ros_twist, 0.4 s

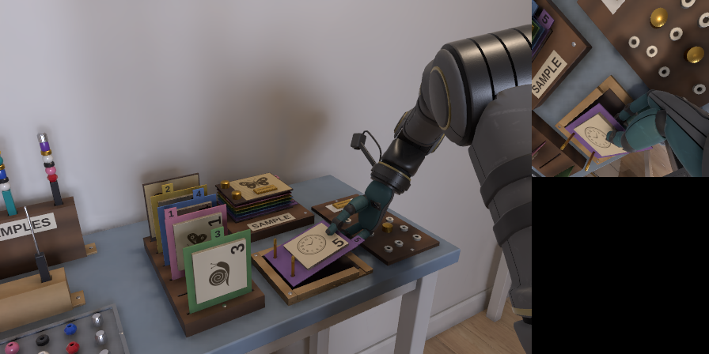R 462 -128 47, 7 96 -26, -2 -26 -96, 3, tips 14 31 104, 18 46 105, 3 47 105. Base. Camera 48 268 399, 77 -50 -40, -55 -84 -2

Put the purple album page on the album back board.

twist: {linear: {x: 0.000, y: 0.000, z: -0.002}, angular: {x: 0.00, y: 0.00, z: 0.00}}
gripper: {position: 0.000}
thumb: {thumb_x: -0.001, thumb_y: -0.006, thumb_z: 0.003}
index: {index_x: 0.000, index_y: 0.005, index_z: 0.002}
middle: {middle_x: -0.001, middle_y: 0.003, middle_z: 0.003}
cmd_vel: {linear: {x: 0.000, y: 0.000}, angular: {z: 0.000}}
